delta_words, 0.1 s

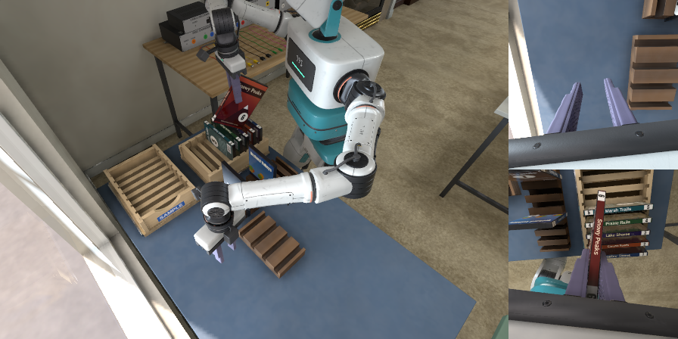R -66 599 827, 9 99 5, -47 0 88, 14. L -86 764 344, 0 100 0, 65 0 76, 38. Base. Camera 1693, -1 77 64, 100 1 0

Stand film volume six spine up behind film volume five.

R left 22 away 7 tipnear 2 ccw 8 tipleft 3 close 4 L right 0 tipaway 0 B500500500
